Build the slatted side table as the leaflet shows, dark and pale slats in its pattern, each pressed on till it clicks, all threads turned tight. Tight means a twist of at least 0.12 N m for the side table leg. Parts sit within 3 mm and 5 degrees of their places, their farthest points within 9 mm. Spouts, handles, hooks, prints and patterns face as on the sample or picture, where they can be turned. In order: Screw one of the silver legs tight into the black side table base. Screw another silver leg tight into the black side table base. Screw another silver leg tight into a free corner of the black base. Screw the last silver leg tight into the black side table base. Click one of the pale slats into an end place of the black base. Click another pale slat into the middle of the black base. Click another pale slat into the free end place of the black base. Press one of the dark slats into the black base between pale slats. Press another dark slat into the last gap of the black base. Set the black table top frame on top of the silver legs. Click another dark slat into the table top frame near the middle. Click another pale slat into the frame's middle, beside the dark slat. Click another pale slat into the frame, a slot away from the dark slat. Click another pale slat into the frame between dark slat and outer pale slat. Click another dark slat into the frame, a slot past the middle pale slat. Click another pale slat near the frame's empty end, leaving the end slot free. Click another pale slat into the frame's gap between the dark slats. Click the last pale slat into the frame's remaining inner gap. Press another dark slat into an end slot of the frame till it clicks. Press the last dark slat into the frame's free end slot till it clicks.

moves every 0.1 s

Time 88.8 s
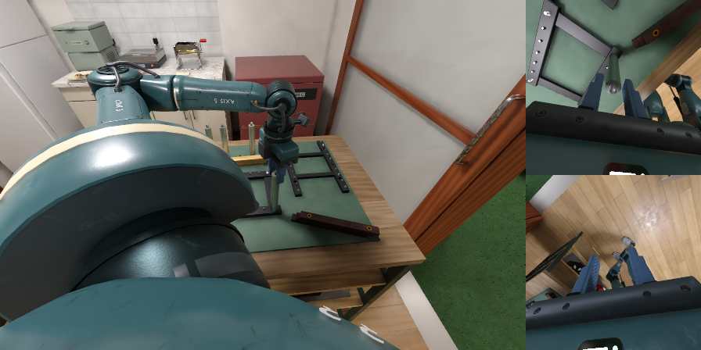C543 R626563194500600500474500403045e587520130 L508599353499600501543502410031e434538348 E557543

L500500500500442500500
L500500500500443500500
L500500500500443500500
L500500500500443500500
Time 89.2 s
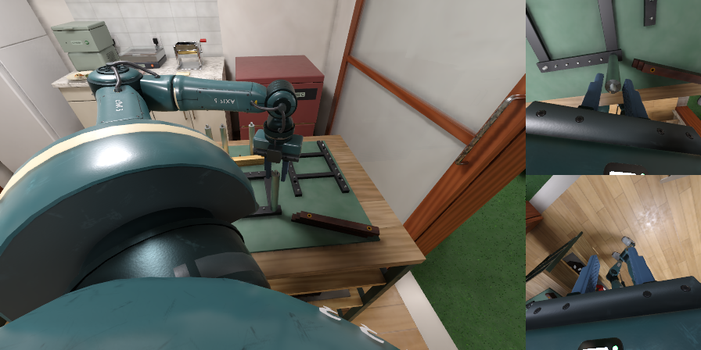C543 R626563194500600500474500403045e587520130 L508599353499600501598501481031e434538348 E557543

L500500500500443500500
L500500500500443500500
L500500500500443500500
L500500500500443500500
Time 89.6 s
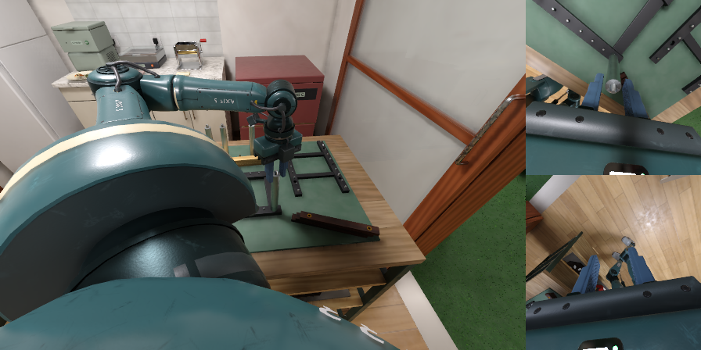C543 R626563194500600500474500403045e587520130 L508599353499600501580500560031e434538348 E557543

L500500500500443500500
L500500500500447500500
L500500500500466500500
hold
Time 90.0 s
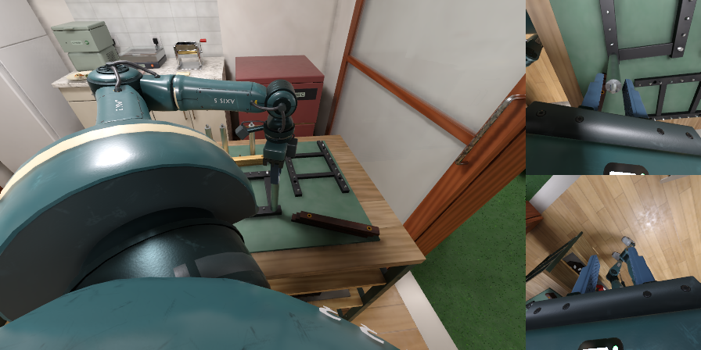C543 R626563194500600500474500403045e587520130 L508599353499600501523499597031e434538348 E557543

L500500500500498500500
hold
L500500500500501500469
L500500500500502500500
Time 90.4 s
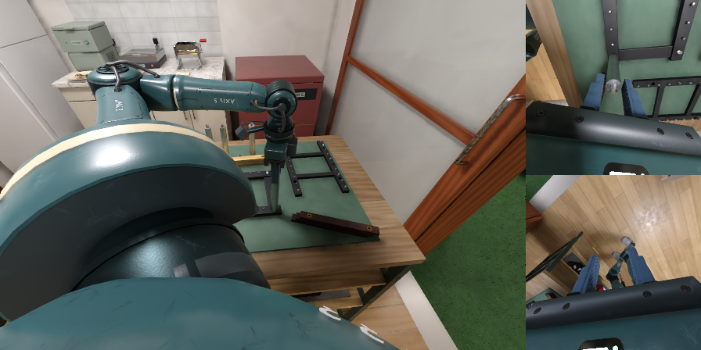C543 R626563194500600500474500403045e587520130 L508599353499600501521499598024e434538348 E557543

L500500500500508500500
L500500500500526500500
L500500500500545500500
L500500500500555500500
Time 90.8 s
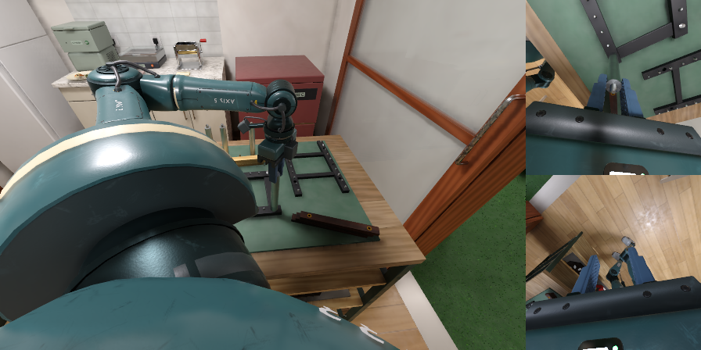C543 R626563194500600500474500403045e587520130 L508599353499600501562500579022e434538348 E557543

L500500500500558500500
L500500500500558500500
L500500500500557500500
L500500500500557500500
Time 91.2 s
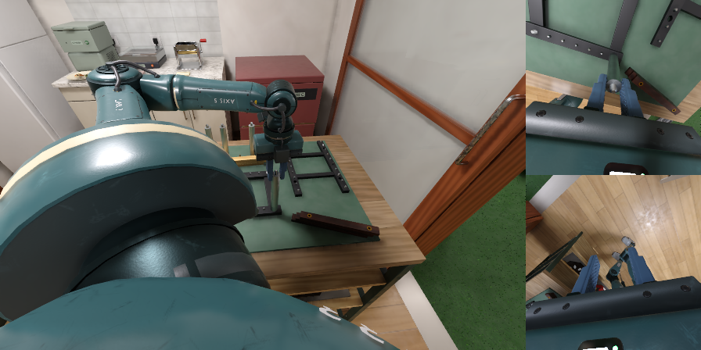C543 R626563194500600500474500403045e587520130 L508599353499600501600501507022e434538348 E557543

L500500500500558500500
L500500500500557500500
L500500500500557500500
L500500500500557500500
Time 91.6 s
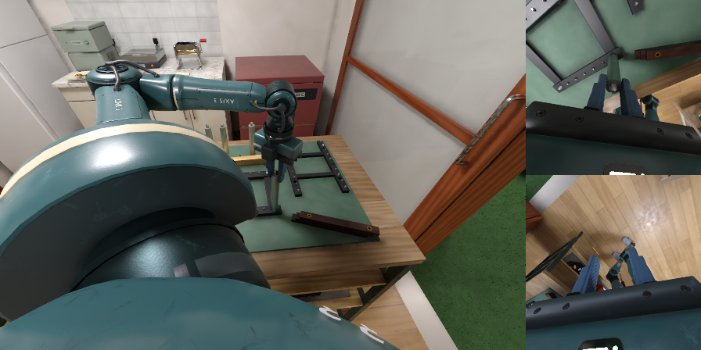C543 R626563194500600500474500403045e587520130 L508599353499600501572501431022e434538348 E557543

L500500500500558500500
L501500500500558500500
L501500500500555500500
L501500500500542500500
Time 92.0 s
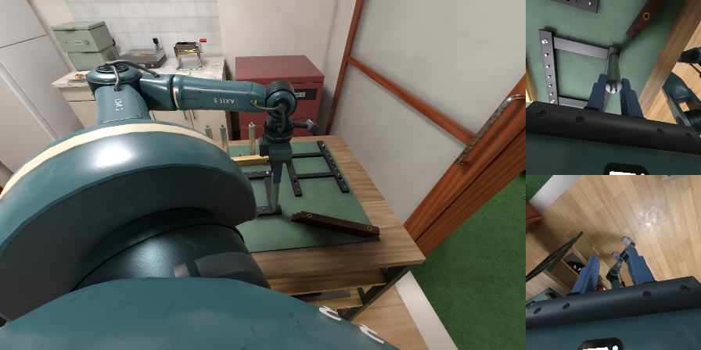C543 R626563194500600500474500403045e587520130 L508599353499600501501501400022e434538348 E557543

L501500500500528500500
L500500500500520500500
L500500500500519500500
L501500500500519500500
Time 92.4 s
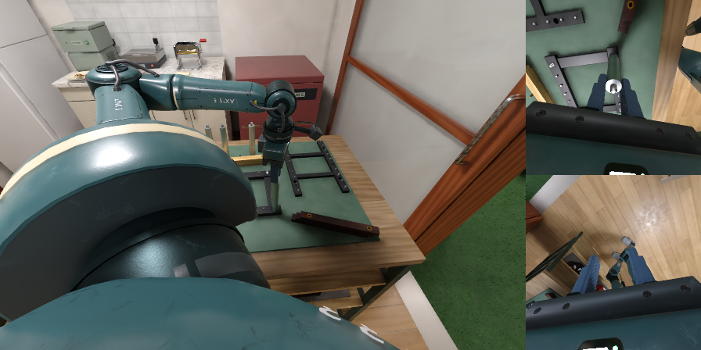C543 R626563194500600500474500403045e587520130 L508599353499600501470501405022e434538347 E557543

L501500500500521500500
L501500500500534500500
L501500500500548500500
L500500500500556500500
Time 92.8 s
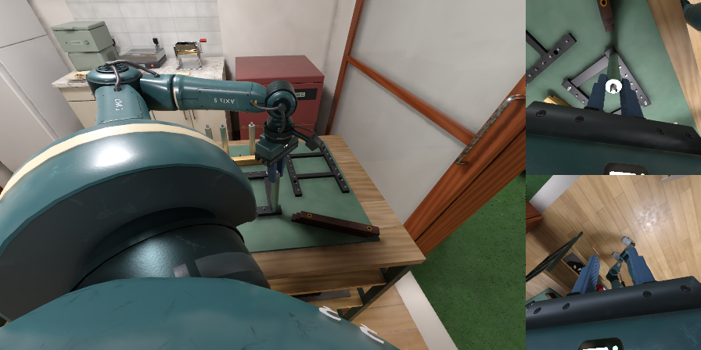C543 R626563194500600500474500403045e587520130 L508599353499600501425500434022e434538348 E557543

L500500499500558500500
L500500499500557500500
L500500499500557501500
L500500499500557501500
